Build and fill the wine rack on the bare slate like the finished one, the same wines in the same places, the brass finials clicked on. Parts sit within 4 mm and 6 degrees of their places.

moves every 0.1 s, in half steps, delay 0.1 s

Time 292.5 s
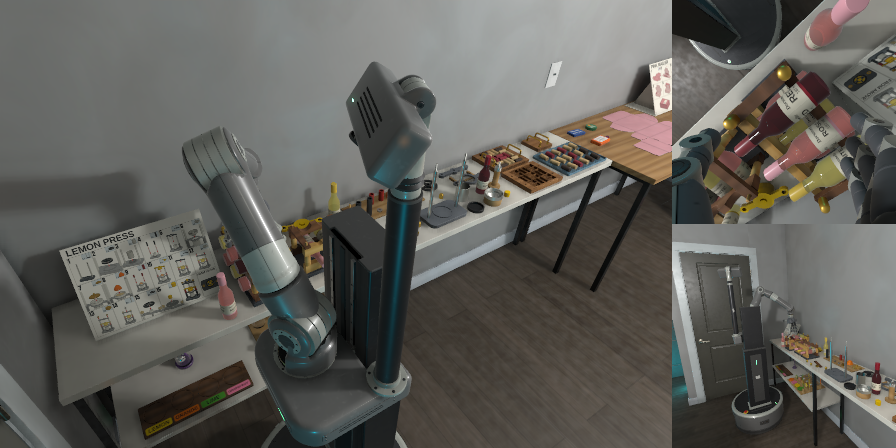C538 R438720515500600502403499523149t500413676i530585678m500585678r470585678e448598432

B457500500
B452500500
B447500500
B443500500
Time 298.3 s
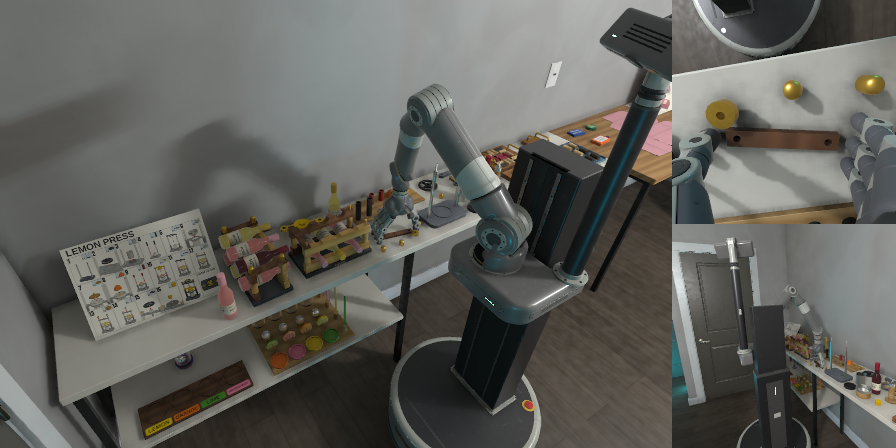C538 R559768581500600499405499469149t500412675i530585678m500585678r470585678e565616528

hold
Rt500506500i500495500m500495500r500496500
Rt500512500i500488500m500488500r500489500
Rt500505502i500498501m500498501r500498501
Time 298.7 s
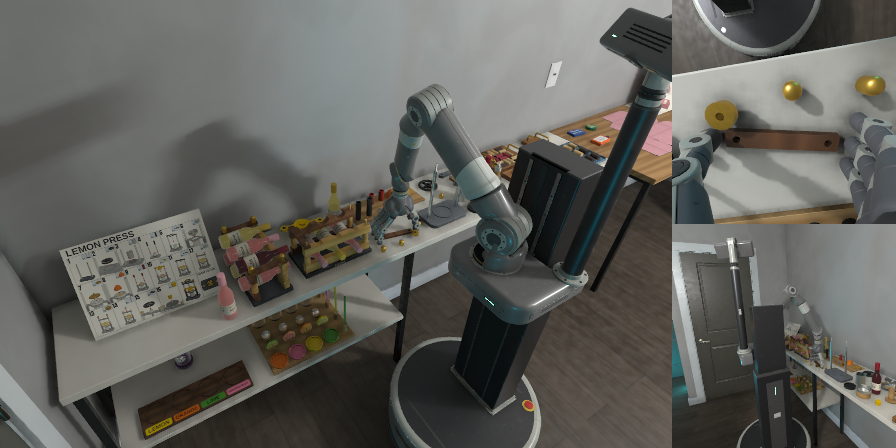C538 R560768581500600500405500469139t500417675i530579678m500579678r470580678e565616528

Rt500508502i500498501m500498501r500498501
R500498500t500510502i500497501m500497501r500497501
R500478500
R494454498499504502500t500507501
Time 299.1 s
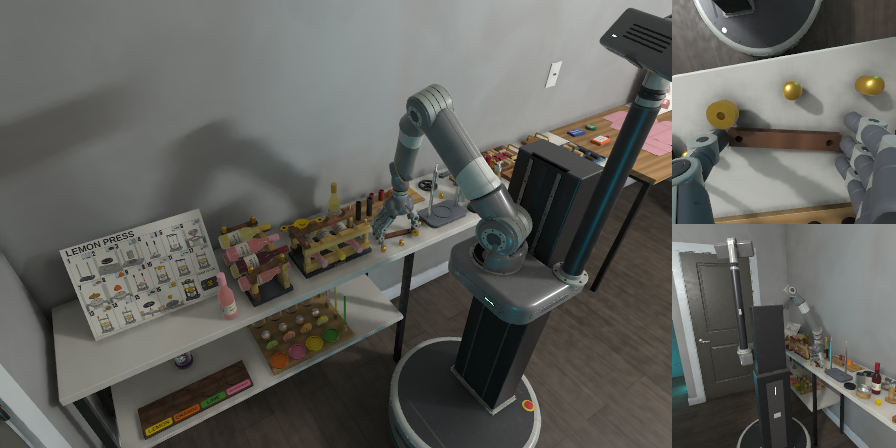C538 R560766581500600500405500469132t500424677i530576679m500579678r470576679e565614526

R483432494499518502500i500498500m500493501r500498500
R471420493500530500500m500491502r500498500
R465418493500534500500t500505501i500498500r500498500
R465418491498536499500t500506500r500498500
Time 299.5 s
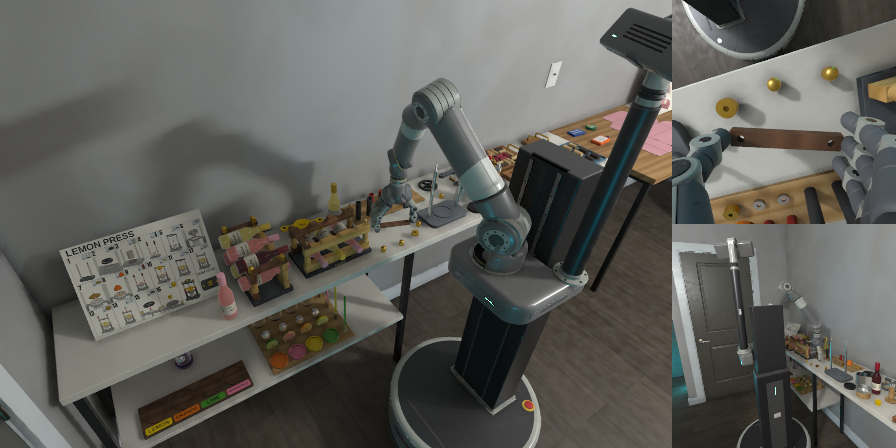C538 R554749580499600500401499487132t500424677i530574679m500579678r470574679e567606514

R465420491498536499500m500491501
R465424491500534500500i500499500r500498500
R465432491501534498500t500507501i500498500m500490502
R465442491499536497500r500498500e492492461
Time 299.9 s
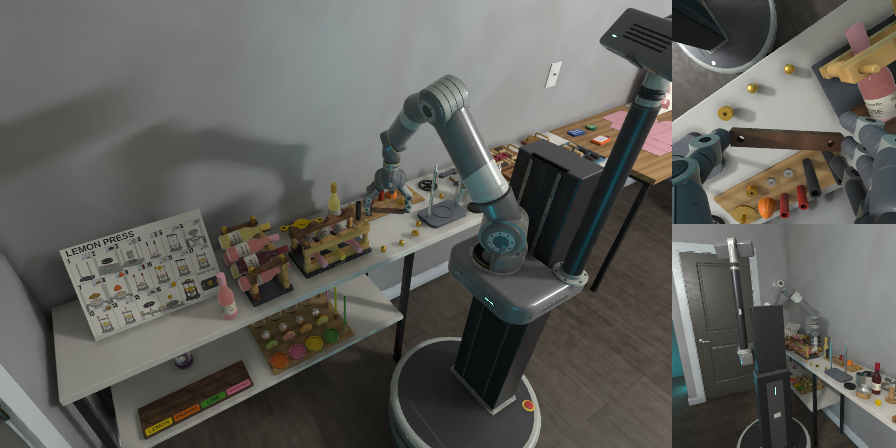C538 R547734578498600501401498511131t500424676i530573679m500579678r470572679e568602506

R465454493498536499500t500508501m500489502e490498467
R465462493500534500500e490500474
R465468491500534500500
R465476491500534500500
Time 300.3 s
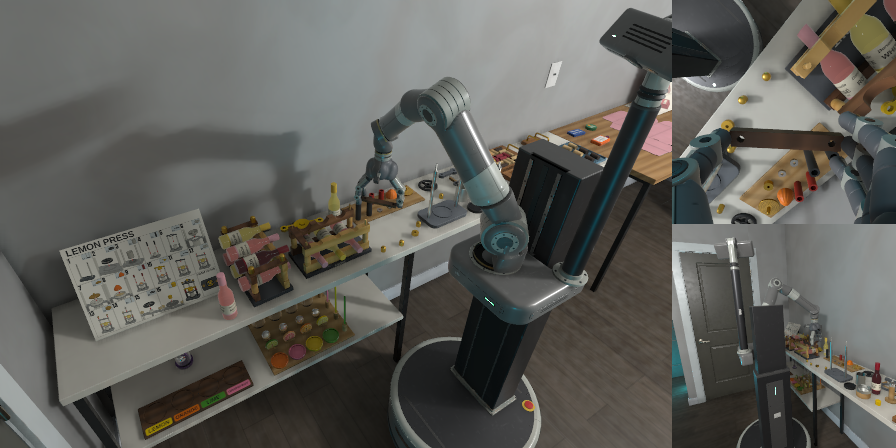C538 R540724576499600501407499538131t500425676i530572679m500579678r470571679e567601498

R465484491500534500500
R465488491500536500500
R465494491500536500500
R465498491500534500500
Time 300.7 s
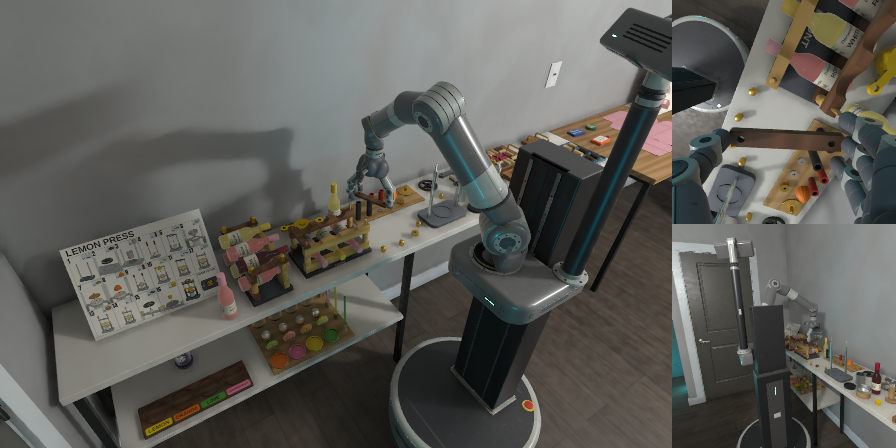C538 R532720574500600501422499562131t500425676i530572679m500579678r470571679e563602493

R467502491499534502500
R467506491499532502500
R471512493500530500500
R475518494500526500500
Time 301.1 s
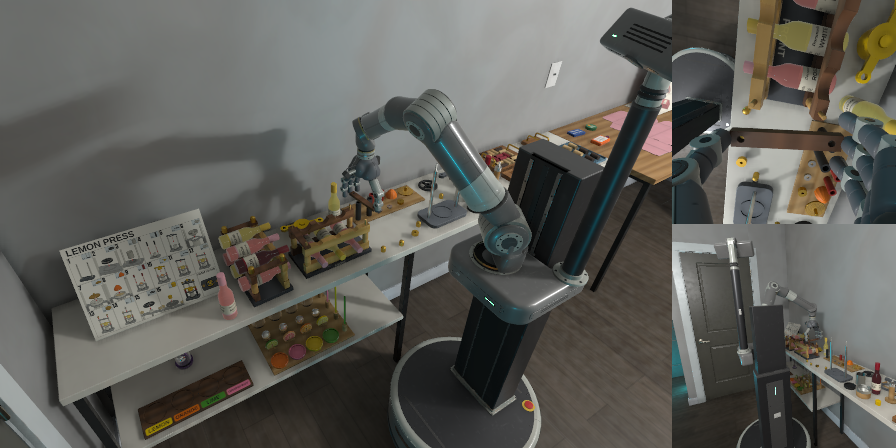C538 R525721572499600501440499580131t500425676i530572679m500579678r470571679e557605490

R484526497500516500500
R494528498
R500518500
hold
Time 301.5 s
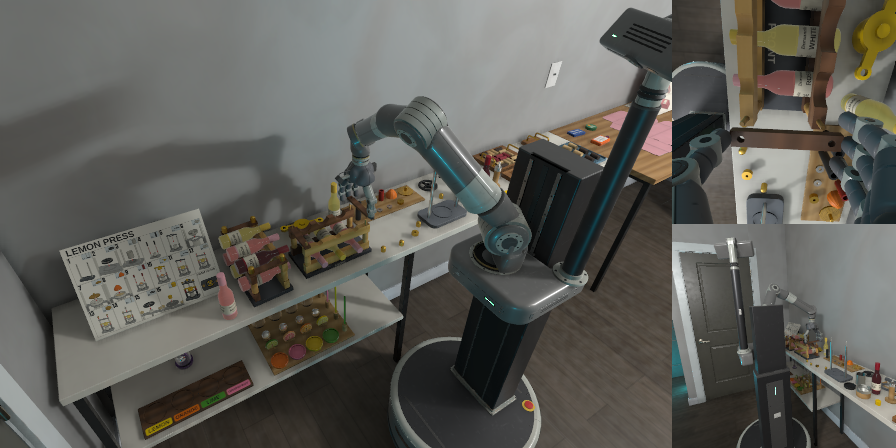C538 R521727572500600501449499586131t500425676i530572679m500579678r470571679e552609490

hold
hold
R496502494501500498500
R491504489500502494500
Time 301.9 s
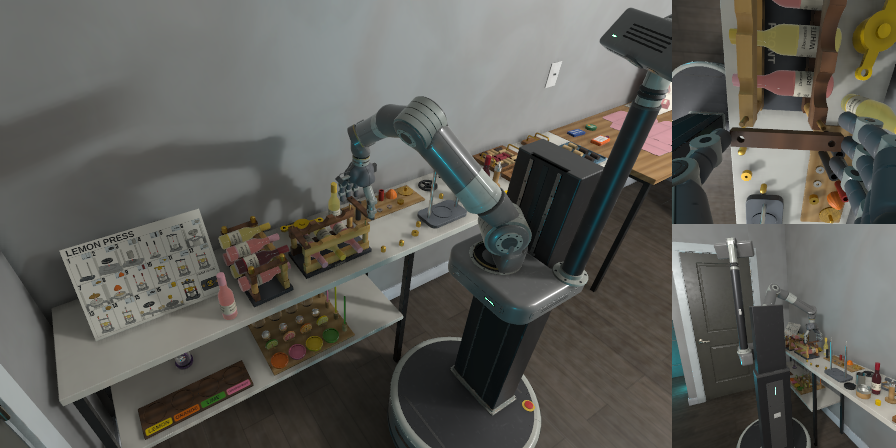C538 R522727572500600501448499586131t500425676i530572679m500579678r470571679e552610490

R491502489500502494500
R494502492499500496500
R497506495
R499508497e491508495
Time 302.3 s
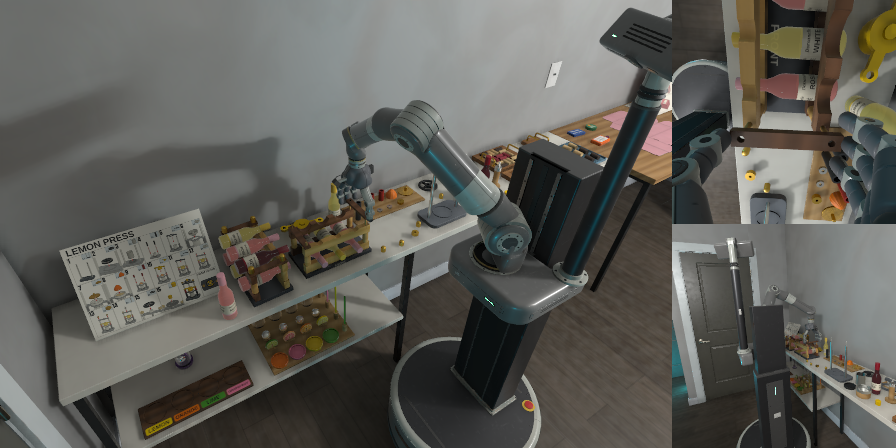C538 R520728569504600501449501586131t500425676i530572679m500579678r470571679e550611488

R500510500i500499500m500487502r500499500
R500512500
R500512500
R500510500m500490502
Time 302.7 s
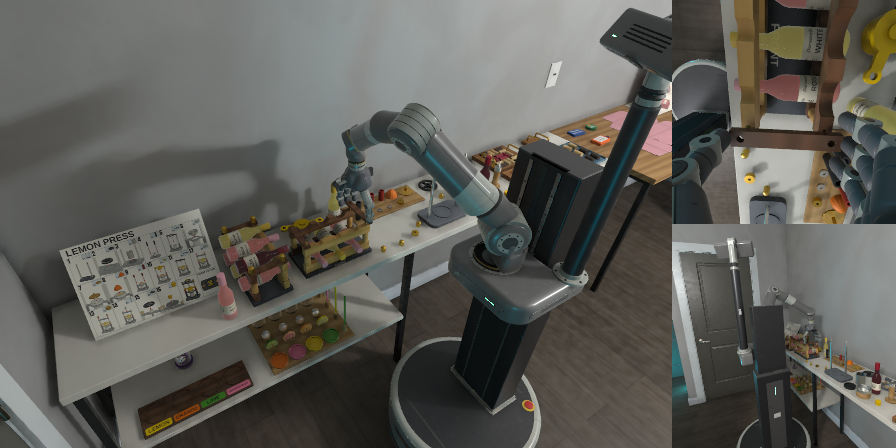C538 R520730569504600501449501586131t500424676i530571679m500578678r470570679e548613488

Rt500507501
Rt500506501m500491502r500501500
Rt500505501i500501500
hold
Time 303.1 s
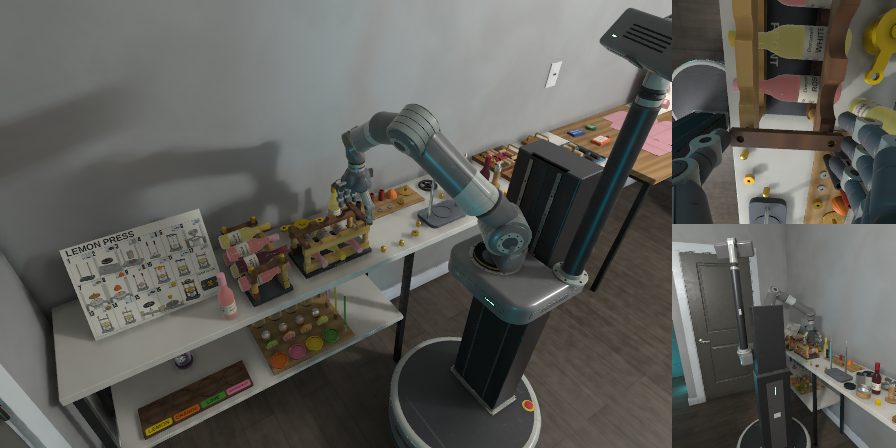C538 R520731569504600501449501586131t500424676i530571679m500579678r470571679e548613488

R500502500t500504501r500501500
R500510500m500490502
R501518498t500506501
R501518498t500507501i500499500m500489502r500499500
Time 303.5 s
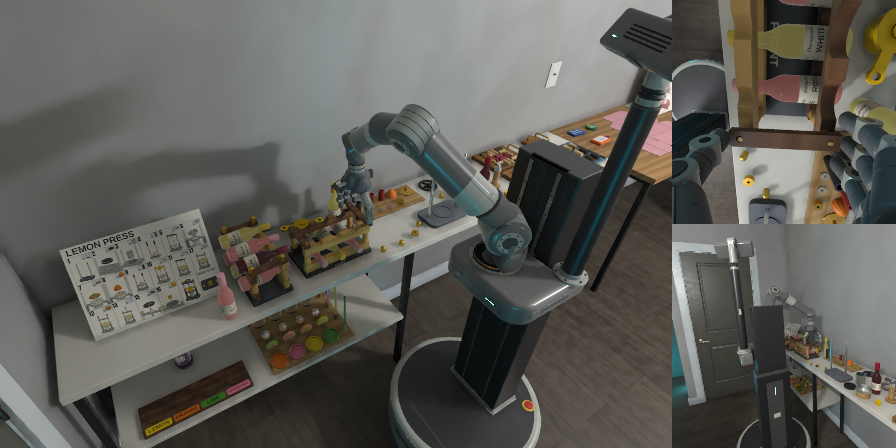C538 R520733569504600501449501586131t500424676i530572679m500578678r470571679e547614489

R500514500t500506501m500492502
R500508500t500502500m500497500r500499500
Rt500499500i500501500m500501500r500501500
Rt500497500i500503500m500502500r500503500
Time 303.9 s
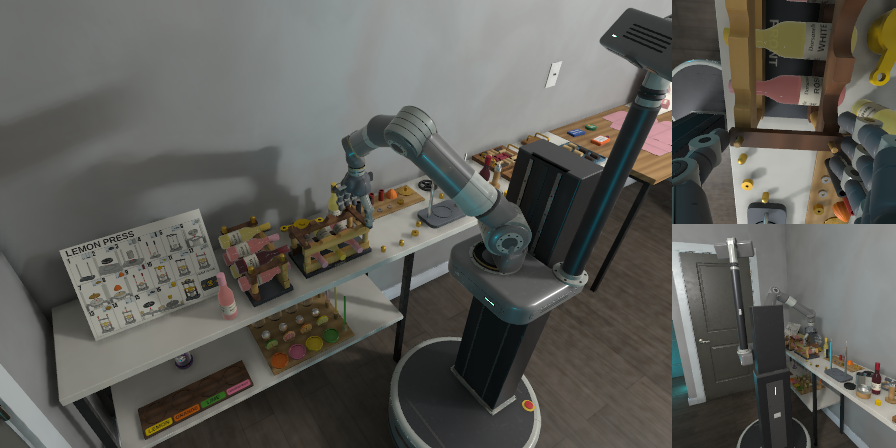C538 R520735569504600501449501586134t500423676i530572679m500580677r470571679e546615489

Rt500496500i500505500m500503500r500505500
Rt500495500i500505500m500504500r500505500
Rt500494500i500508500m500504501r500508500
Ri500507499m500500501r500507499
hold
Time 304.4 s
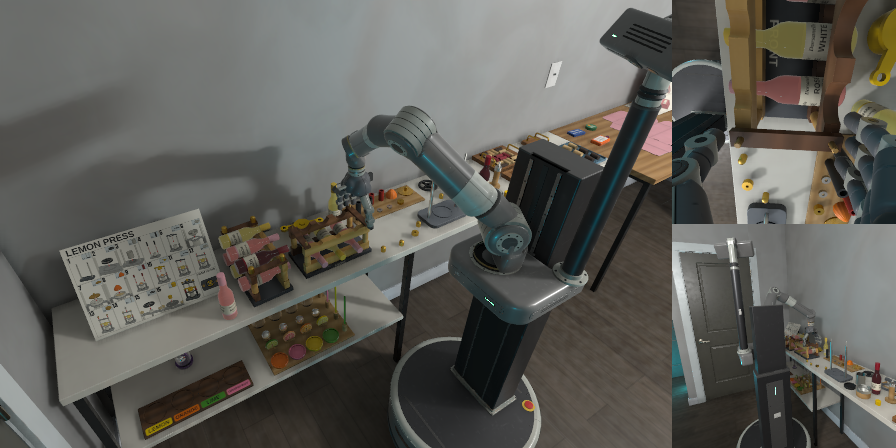C538 R520735569504600501449501586146t500416676i530581679m500585678r470580679e546615489

Rr500502499
R500496500
R500476500i500501500r500501500
R500454500
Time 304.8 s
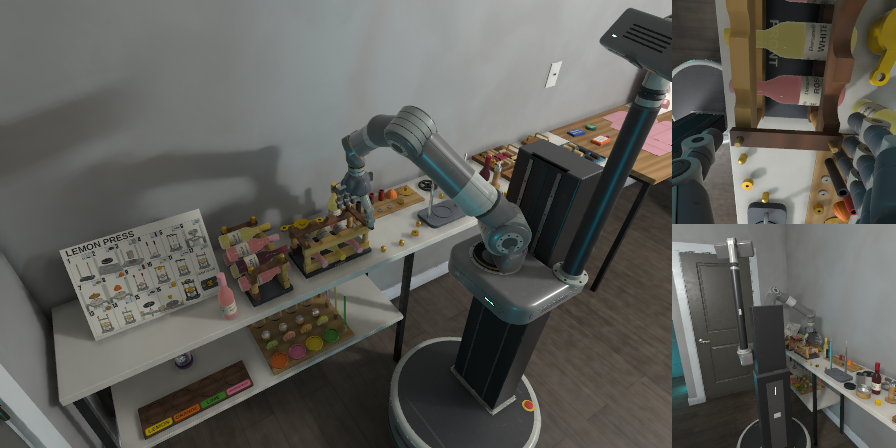C538 R520734569504600501449501586145t500415676i530582678m500583678r470582678e546615489

R503452499
R502464501
R499482502
hold
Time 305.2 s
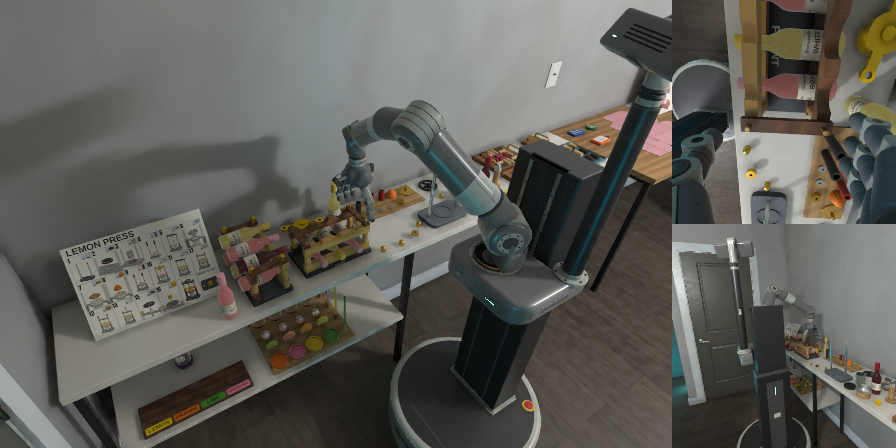C538 R520725569503600501449501586145t500415676i530583678m500583678r470583678e550611488

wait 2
Rt500499500i500507498m500501500r500507498
Rt500496500i500519493m500503500r500519494
Rt500494500i500531486m500506500r500531486
Rt500494500i500530484m500506500r500530484
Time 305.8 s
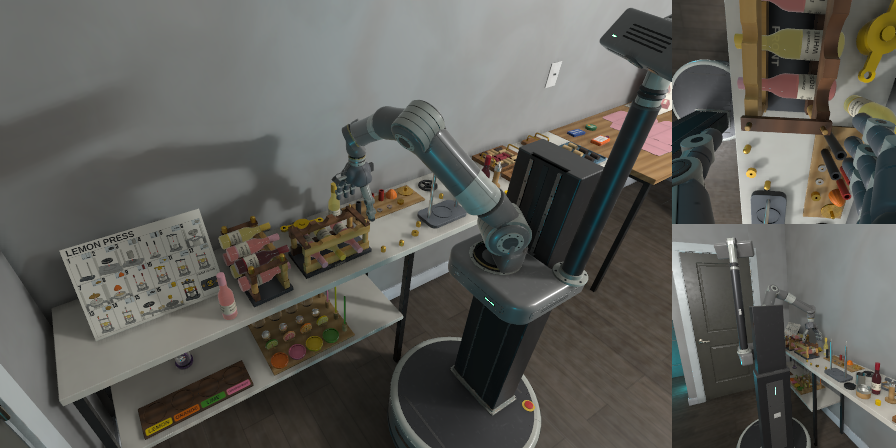C538 R520725569504600501449501586148t500413676i530591676m500585678r470591676e551611488

Ri500522486r500521486
Ri500511491r500511491
Rr500504496
Ri500502498r500505496
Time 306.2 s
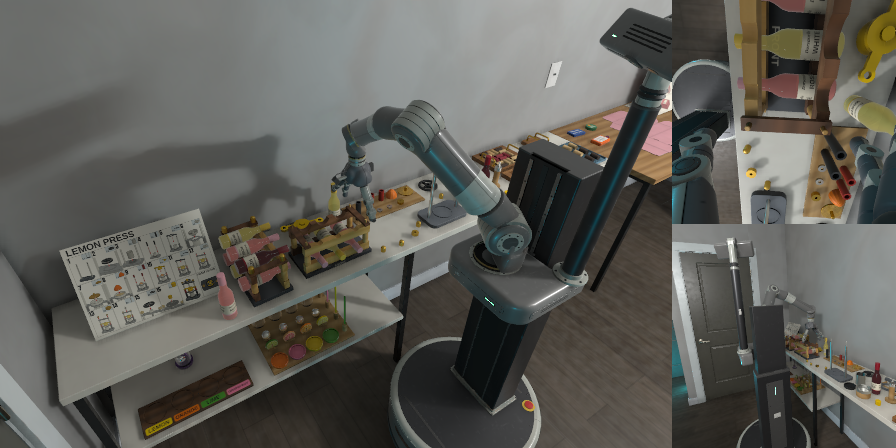C538 R520725569504600501449501586152t500407676i530623659m500591678r470621661e550611488

R500496500t500505500m500495500r500504496
R506482502t500512500i500504496m500488500
R511472504500498500500t500511500m500488500
R525482508503494499500t500510499m500489499r500501499
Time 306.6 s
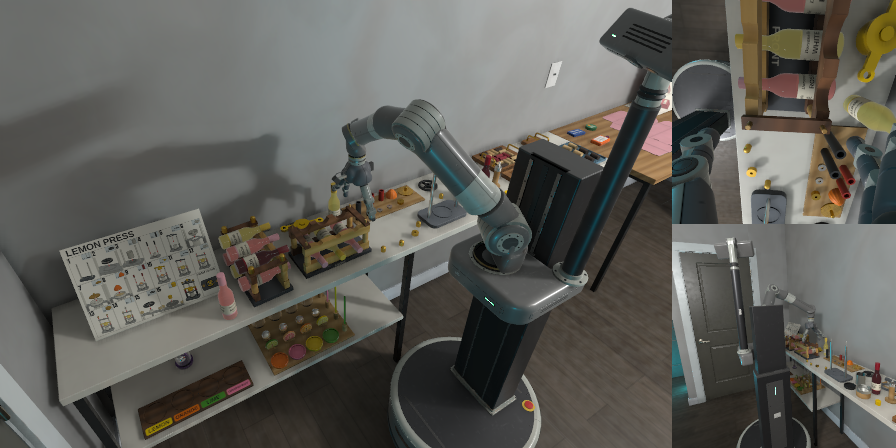C538 R521723570504600501449501586142t500416677i530621660m500581678r470624658e552609487

R536502514503492499500t500508499m500489499
R537516516501492498500t500507500m500488500
R537520516501492498500t500506499m500487500
R537522516503492499500t500507500m500487501
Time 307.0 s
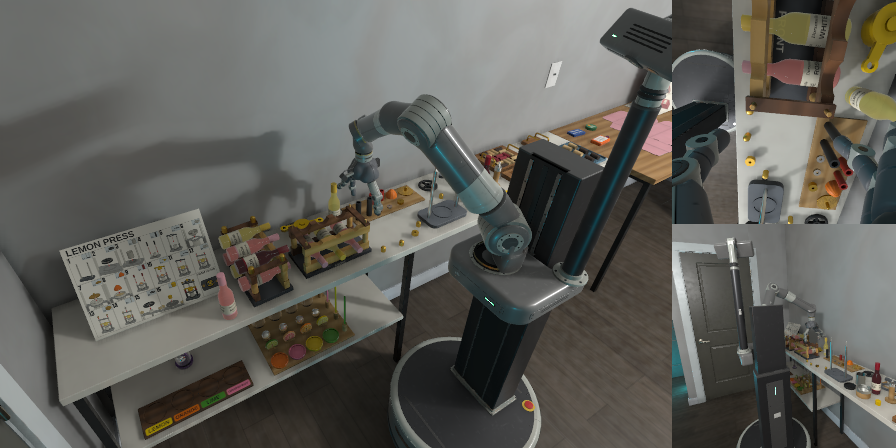C538 R527723572504600502444501583121t500424676i530620661m500569678r470624657e554608489

R537522514503492499500t500508499m500487500
R537522514503490499500t500508500m500488500
R537522514503490499500t500509500m500488500
R537520514502492501500t500509500m500488500e500502513
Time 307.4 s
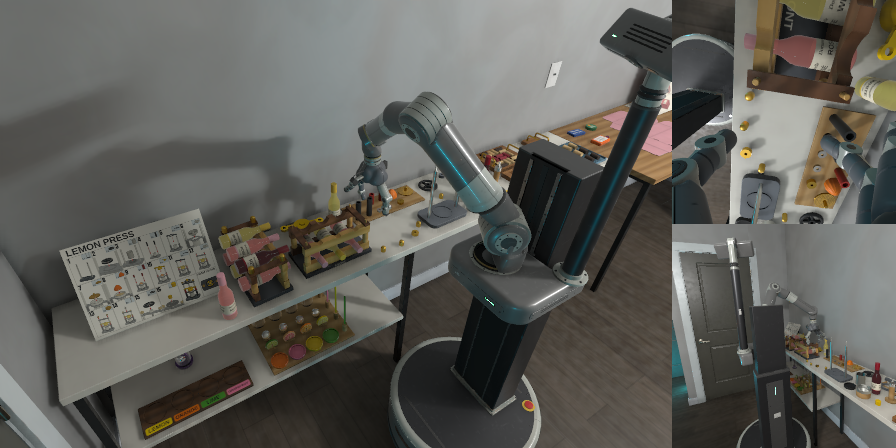C538 R536729576505600504438500578094t500434676i530620661m500551678r470624657e556607493

R537520514502492501500t500510500m500488500e499504515
R537522516503492499500t500510500m500488500e503502518
R537522516503492499500t500510500m500488500
R537522516503492499500t500510500m500489500
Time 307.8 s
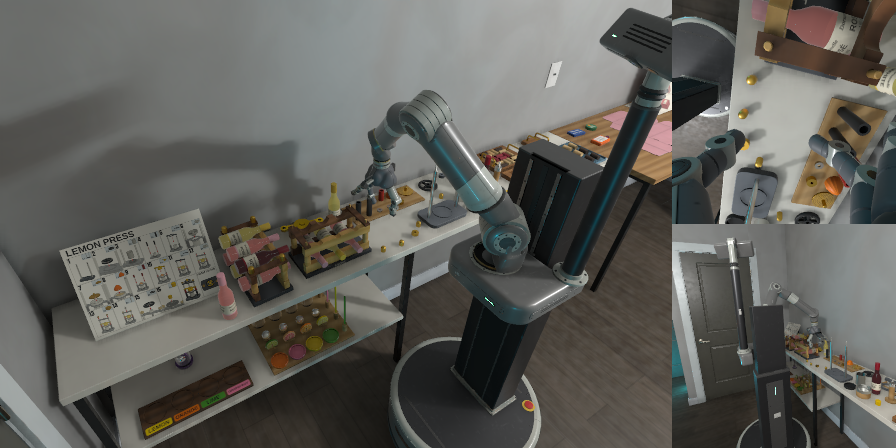C538 R543733579505600505434499575072t500443676i530620661m500538678r470624657e556608496

R536522514501492498500t500512500m500495500
R537522514503492499500t500512500m500496500
R537520514503492499500t500512500
R537520514502490501500t500512500
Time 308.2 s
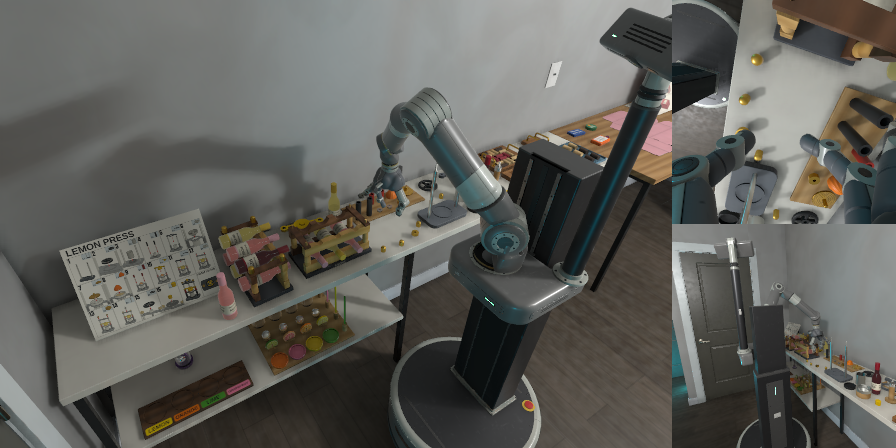C538 R553738583506600507428499570048t500457676i530620661m500528678r470624657e558608502

R537522514502490501500t500512500
R537522516503492499500t500502499i500504496m500495499r500499501
R537522514503492499500t500503500i500505496m500499500r500501500
R536522514502492501500t500502499m500498499r500500501
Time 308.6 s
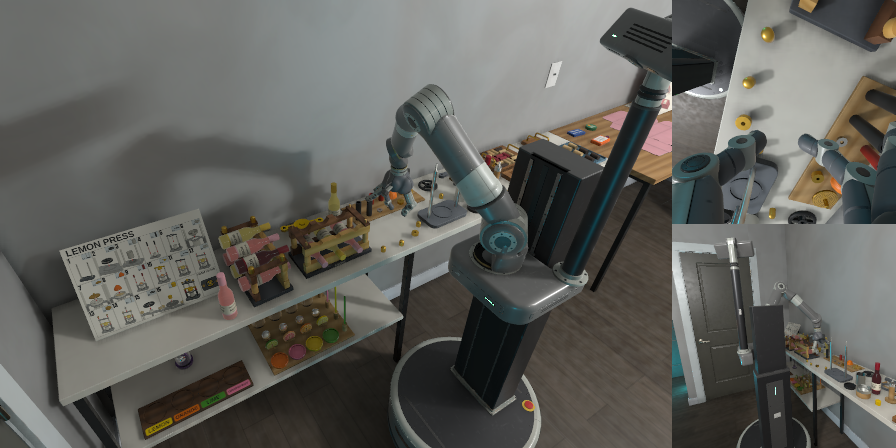C538 R560743586505599509424498565036t500467676i530620661m500526678r470624657e559608506

R537520516502492501500t500506499i500503498m500494498r500496503
R537520514503492499500t500501500i500503497m500501500r500499500
R537522514503492499500t500503499i500501499m500497499r500500499
R537522514503492499500t500501501i500502498m500505502r500503497
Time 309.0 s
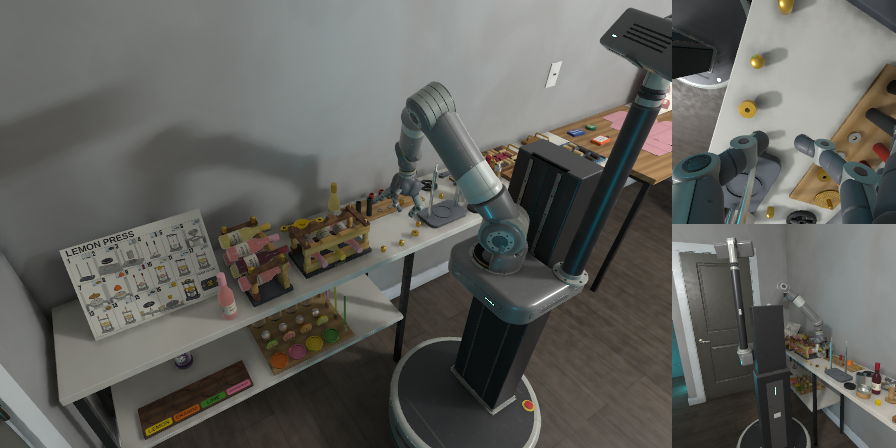C538 R568748589505599510420498560029t500470675i530622659m500522677r470619662e562609512

R537522514502492501500m500504501r500503497
R530520512502492501500t500500501i500501499r500503497
R524514510502494501500r500503497
R513508504r500504496
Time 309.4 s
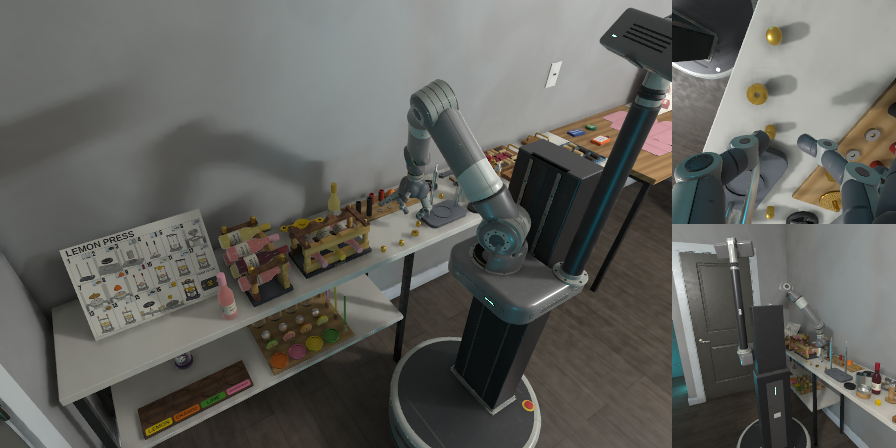C538 R576752592505599512416497555032t500471676i530624657m500527678r470617664e566610519

hold
R500500500r500506495
hold
hold
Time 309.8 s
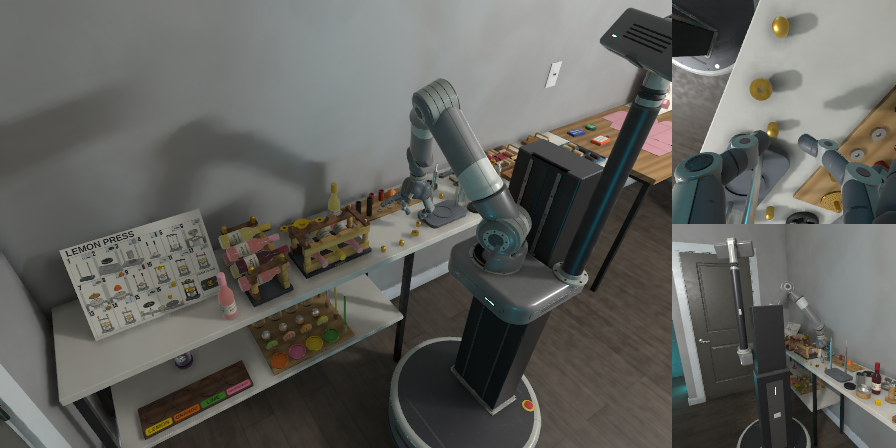C538 R578754593504599512416497554033t500471676i530624657m500527678r470616664e567610521

R504500501501498498500r500505496
R519500506501494498500r500505496
R534500513502492501500r500505496
R532508512502494501500r500504496
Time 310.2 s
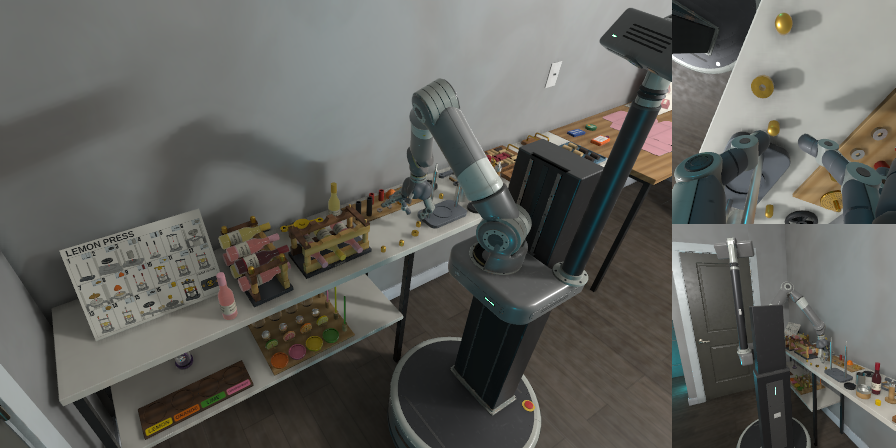C538 R579754594505599513415497552033t500471676i530624657m500527678r470621661e568610521

R520516509
R506514502500498500500
R502504501
hold
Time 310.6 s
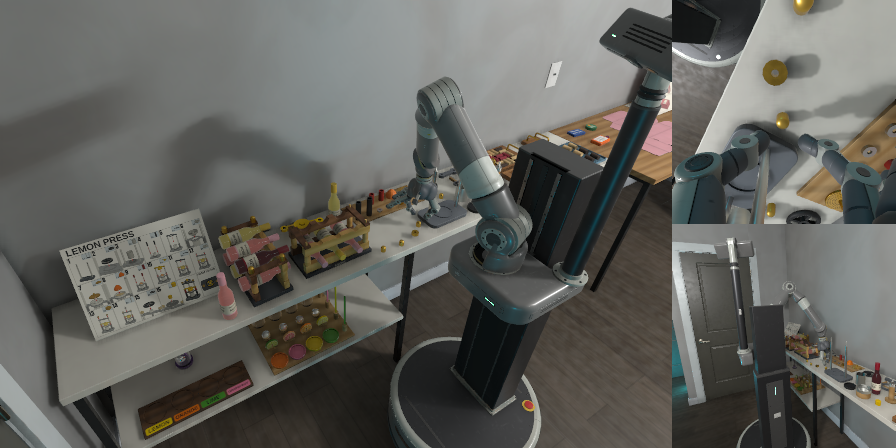C538 R584756596504599514413497549033t500471676i530624657m500527678r470624657e571610526

hold
R498516499
R498530499
R498536499
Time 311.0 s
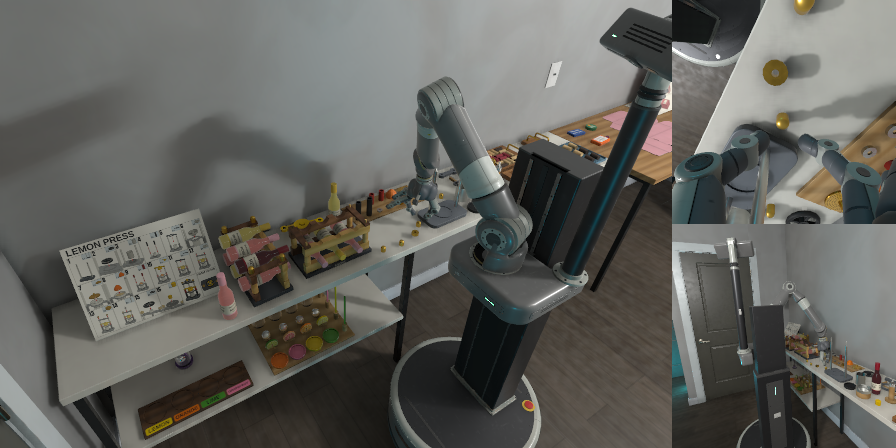C538 R584757595504599514413497549033t500471676i530624657m500527678r470624657e571611526

R498536499e491522520
R500530500e493518516
R500520500e500510513
R500508500
